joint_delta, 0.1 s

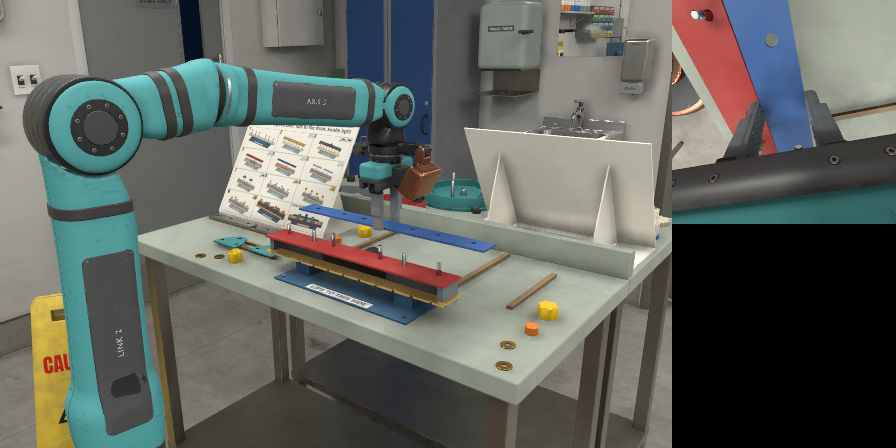R joints 22 -5 102 0 82 83, 572 -204 135, 0 0 -100, 97 -26 0, 43. Base. Camera -461 -635 477, 85 44 -30, 46 -89 -3

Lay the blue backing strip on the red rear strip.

R477450553501500522490 B500500500
